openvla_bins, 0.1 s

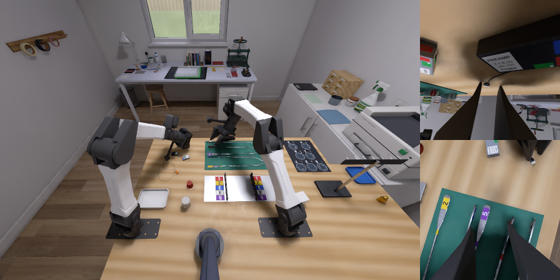R 19 6 773, -45 76 47, -45 -64 62, 44. L -140 36 848, 50 16 85, -67 -56 50, 22. Camera 1517, 0 -70 -72

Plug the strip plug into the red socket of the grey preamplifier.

128 128 128 128 128 128 150 128 128 127 126 128 128 75
